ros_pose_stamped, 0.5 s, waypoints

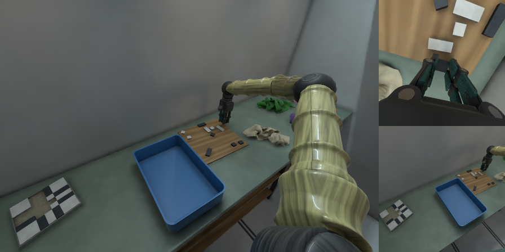R 746 -781 64, 1 0 -100, 100 -7 1, 25. Base. Camera 122 -66 707, 66 -45 -60, -57 -82 -1
pose: {position: {x: 0.7457, y: -0.7807, z: 0.0644}, orientation: {x: 0.732, y: 0.681, z: 0.003, w: 0.002}}
gripper: {position: 0.0255}
base: {forward: 0.0000, left: 0.0000, turn_left: 0.000}

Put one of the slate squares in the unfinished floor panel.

pose: {position: {x: 0.7479, y: -0.6978, z: 0.1226}, orientation: {x: 0.721, y: 0.693, z: 0.002, w: 0.001}}
gripper: {position: 0.0196}
